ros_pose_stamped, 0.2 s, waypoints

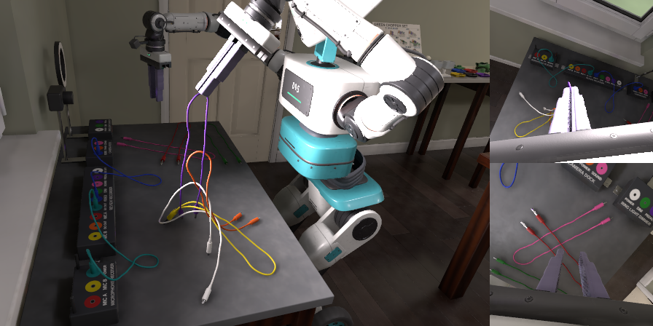R 540 -318 923, 0 0 -100, 43 -90 0, 30. L 500 276 1141, 56 -7 -82, 35 -88 31, 3. Base. Camera 668 994 1370, -31 -82 -47, -95 31 9
right_pose: {position: {x: 0.5401, y: -0.3178, z: 0.9227}, orientation: {x: 0.976, y: 0.219, z: -0.001, w: 0.001}}
right_gripper: {position: 0.0296}
left_pose: {position: {x: 0.4999, y: 0.2763, z: 1.1412}, orientation: {x: 0.929, y: 0.221, z: 0.278, w: 0.103}}
left_gripper: {position: 0.0027}
base: {forward: 0.0000, left: 0.0000, turn_left: 0.000}

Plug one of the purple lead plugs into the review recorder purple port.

right_pose: {position: {x: 0.5400, y: -0.3178, z: 0.9231}, orientation: {x: 0.976, y: 0.218, z: 0.004, w: -0.001}}
left_pose: {position: {x: 0.4999, y: 0.2764, z: 1.1589}, orientation: {x: 0.931, y: 0.223, z: 0.270, w: 0.100}}
left_gripper: {position: 0.0004}
base: {forward: 0.0001, left: -0.0001, turn_left: 0.000}
